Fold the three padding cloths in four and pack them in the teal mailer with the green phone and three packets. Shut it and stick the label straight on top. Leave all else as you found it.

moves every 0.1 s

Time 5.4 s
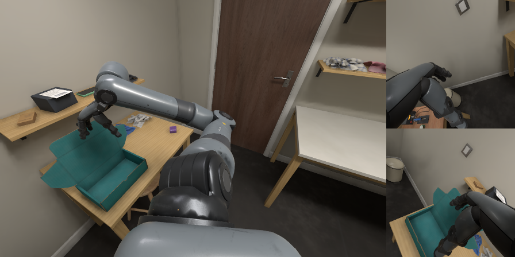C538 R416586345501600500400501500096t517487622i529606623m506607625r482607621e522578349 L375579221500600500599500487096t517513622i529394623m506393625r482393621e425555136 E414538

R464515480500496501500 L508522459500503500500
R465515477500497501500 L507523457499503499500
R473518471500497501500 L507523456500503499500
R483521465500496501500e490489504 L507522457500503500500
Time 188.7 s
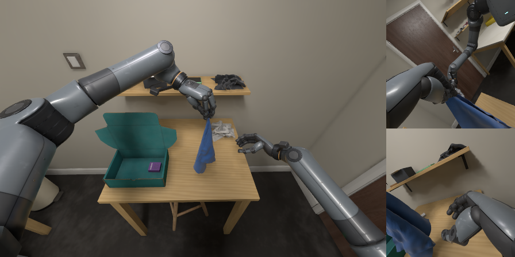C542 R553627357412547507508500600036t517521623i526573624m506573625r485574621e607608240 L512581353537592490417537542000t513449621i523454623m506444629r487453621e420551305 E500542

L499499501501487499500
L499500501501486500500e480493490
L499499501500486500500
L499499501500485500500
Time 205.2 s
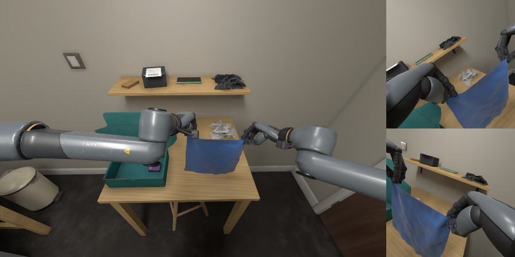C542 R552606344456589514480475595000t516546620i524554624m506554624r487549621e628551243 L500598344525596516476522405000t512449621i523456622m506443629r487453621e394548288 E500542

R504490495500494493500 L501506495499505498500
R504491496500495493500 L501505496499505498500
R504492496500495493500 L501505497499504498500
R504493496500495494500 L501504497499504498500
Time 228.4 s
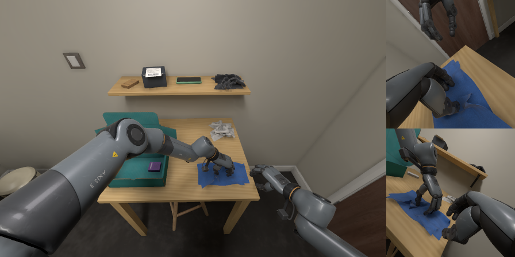C542 R568648327475589537474457587030t516524624i526570624m506570624r485570621e617589211 L537668347502600500400502499037t517480623i526427625m506427624r485427621e458565307 E500542

hold
Lt500508501i500497500m500496500r500496500
Lt500506500m500498500r500498500
Lt500508500i500497500m500496500r500496500
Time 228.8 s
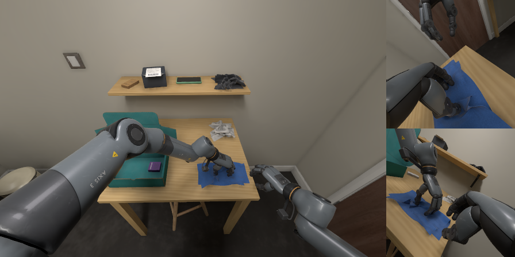C542 R568648327475589537474457587030t516524624i526570624m506570624r485570621e617589211 L537668347502600500400502499044t517485624i526424625m506424624r485424621e458565307 E500542

hold
Li500498500r500498500
Li500498500m500498500r500498500
Lt501504500i500497500m500498500r500498500
Lm500498500r500498500
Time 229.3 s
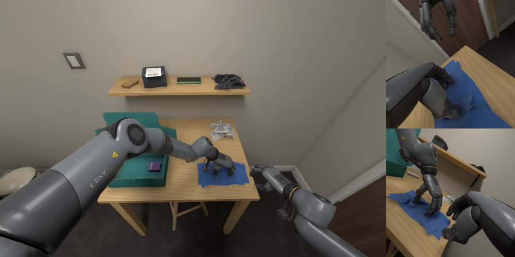C542 R568648327475589537474457587030t516524624i526570624m506570624r485570621e617589211 L537668347502600500400502499053t517489624i527420625m506420625r484420621e458565307 E500542

Lt501505500i500497500m500497500r500497500
hold
Lt500506499i500497500m500497500r500496500
Lt500504499r500498500
Lt500506499i500496500m500496500r500496500
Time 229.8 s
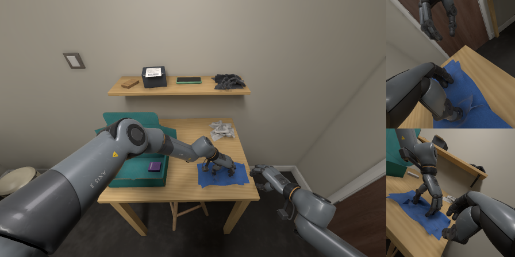C542 R568648327475589537474457587030t516524624i526570624m506570624r485570621e617589211 L537668347502600500400502499061t517494623i527417625m506416624r484416621e458565307 E500542

Lt500504500
hold
Lt500502501
Lt500501501
Lt500500501
Rt500499500i500501500m500501500r500502500 Lt500501500i500501500r500501500
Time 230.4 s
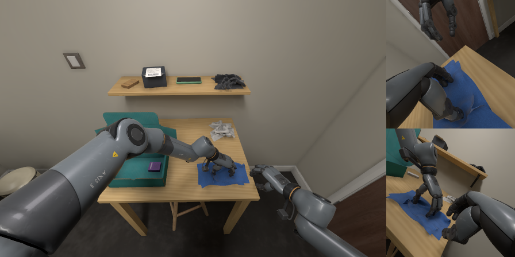C542 R568648327475589537474457587030t516524624i526570624m506570624r485570621e617589211 L537668347502600500400502499065t517495624i527414625m506414624r484414621e458565307 E500542

R503498501502495500500t500493500i501507500m500507500r499507500 L499494500t500496500i500503500m500501500r501506500
R508495503505489501500t500489500i501511500m500511500r499511500 L499484500t500491500i500505500m500502500
R512492505507486502500 L500477500t500488500i500506500m500503500
R513492505507485502500e507492511 L500476500t500501500i500501500m500501500r500501500
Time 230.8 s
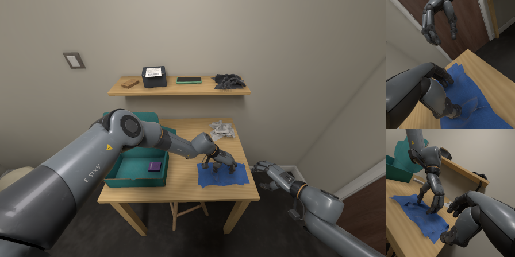C542 R571646329467586539462450578050t516514624i527580624m506580624r484580621e620586213 L537661346502600500400502499052t517486624i527420625m506416624r484419621e456560308 E500542

R513492504507484502500e506494513 L489475499500497499500t500499500i500505500m500505500r500505500
R512492504507484502500e505496515 L473473498500492498500t500497500m500505500
R511492505508485503500e505496517 L465472497501490497500t500496500m500505500
R510492505508485502500e505496519 L463472496501489497500t500496500i500502500m500505500
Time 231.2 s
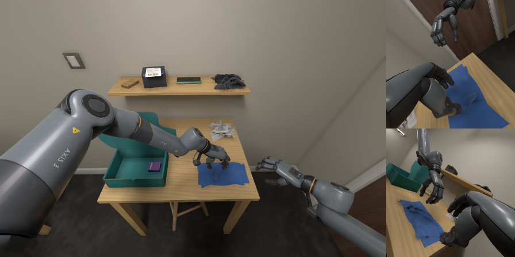C542 R576642331455580539447440561051t516513624i527581624m506581624r484581621e622584220 L526650345505600502401505487047t517485624i526423625m506421625r485424621e442549309 E500542

R508490505506484503500t500494500i501506500m500505500r499506500e504498522 L463472496500489497500t500499500m500501500
R505489506504484505500t500489500i501511500m500510500r499511500 L464473496500489497500t500493499i500504500m500501500
R502489507503484506500 L465473496500489497500t500498500i500501500m500501500
R500489508503484506500m500506500 L464473496500489498500t500495499i500503500m500503500
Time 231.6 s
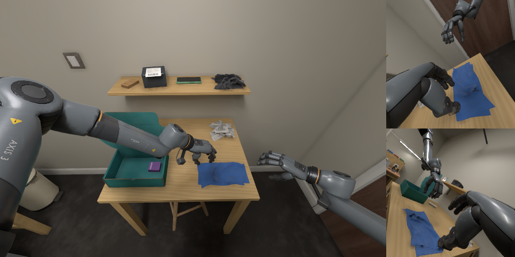C542 R578637333440574532440433542071t516504624i528591624m506590624r483591621e623584230 L510637344509600504405510470040t517481624i526426625m506423625r485424621e421540304 E500542

R500488508503484505500 L464473497501489498500t500501500i500498500m500501500
R500488507503484505500 L464473497501489497500
R501488507503484506500 L464473496500489497500
R501488507503484506500 L464473496500488498500
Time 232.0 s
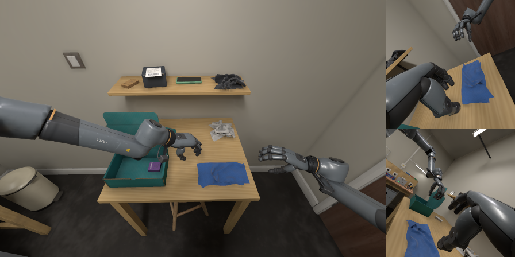C542 R578632336429567521438426526073t516502624i528591624m506591624r483591621e622586244 L496626343512599507411514456041t517482623i526424625m506424625r485424621e404533293 E500542

R500488508504484505500 L464473496500488498500
R500488508504484505500 L464474496500489497500t500499500i500501500m500501500r500502500
R500488508503484506500 L461478496501489498500t500495500i500505500m500505500r500505500
R499489508503484505500 L456483495501488499500
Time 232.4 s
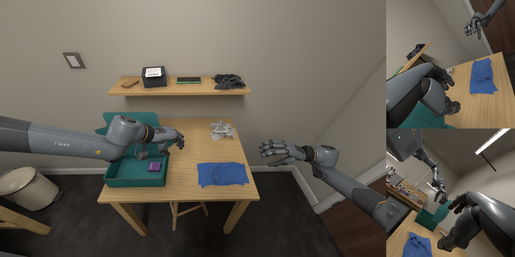C542 R578626339419559504441419505073t516502624i528591624m506591624r483592621e616589259 L478614341514598511422518440036t517479624i526427625m506426625r485427621e391527278 E500542

R499492505502489503500 L453486495501488500500t500499500i500501500m500501500
R499496502 L453487495501488500500t500493499i500503500m500502500
R500499499500499500500 L454486495501488500500t500501500i500500501m500501500
L455486495501487500500t500496499i500503499
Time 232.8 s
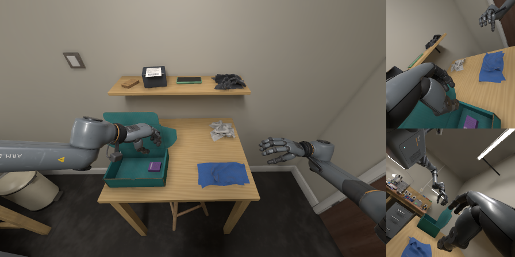C542 R578625340418557499443418499073t516502624i528591624m506591624r483592621e612590266 L458608339513598516435520426031t517476623i526429625m506429625r485429621e383523259 E500542

L455488495500487500500t500502501i500501500
L453489494500488500500
L453488494500488500500i500499500e490527449
L453488494500488501500e495522455
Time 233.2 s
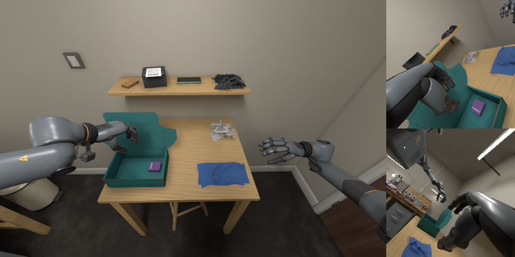C542 R578625340418557499443418499073t516502624i528591624m506591624r483592621e612590266 L438603336511598519451522416031t517477624i526430625m506429624r485429621e376534236 E500542

L452488494500488501500e500513459
L452486495501487501500e504507464
L452486495501487500500
L453486495501487500500
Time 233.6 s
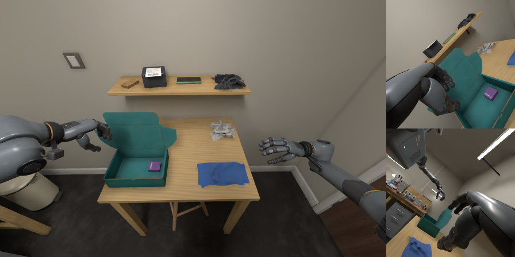C542 R578625340418557499443418499073t516502624i528591624m506591624r483592621e612590266 L417596334507597522467523408032t517477624i526429624m506429624r485429621e377538219 E500542

L453486495501487500500
L453486495501488500500
L453486495501488500500e506509480
L454486495501487500500e506508484
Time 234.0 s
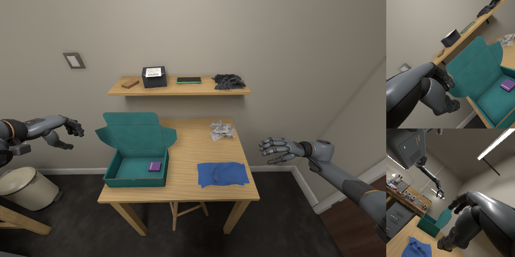C542 R578625340418557499443418499073t516502624i528591624m506591624r483592621e612590266 L397590332503597525485525404032t517477624i526429624m506429624r485429621e380542209 E500542

L454486495501487500500e505506487
L453487495501487500500e504506491
L466490496501491500500
L485496498500496500500
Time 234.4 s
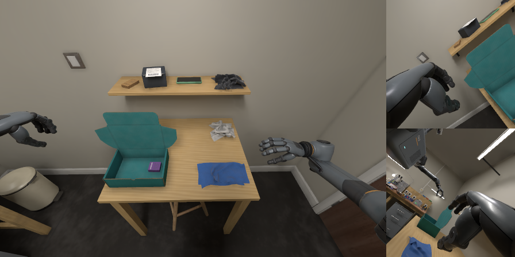C542 R578625340418558499442418499073t516502624i528591624m506591624r483592621e612590266 L380586330500597526501526403032t517477624i526429624m506429624r485429621e382544204 E500542

hold
hold
hold
hold
hold
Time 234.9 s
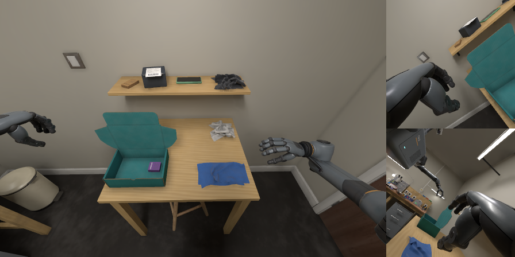C542 R578625340418557499443418499073t516502624i528591624m506591624r483592621e612590266 L380586330500597526501526403032t517477624i526429624m506429624r485429621e382544204 E500542

hold
hold
hold
R500503500e500504499 L500503500e500503500
R499509500e500510499 L500510500e500509500
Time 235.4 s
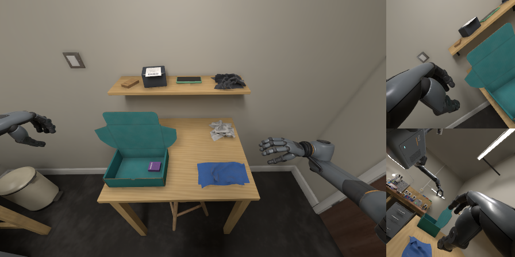C542 R578625340418558499442418499073t516502624i528591624m506591624r483592621e612589266 L380586330499597526501526403032t517477624i526429624m506429624r485429621e382543204 E500542

R499516500e500516499 L500516500e500517500
R500521500e499520500 L500521500e500520500
R501526500e498523502 L500525500e500520500
R500525500e498523501 L500525500e500520500
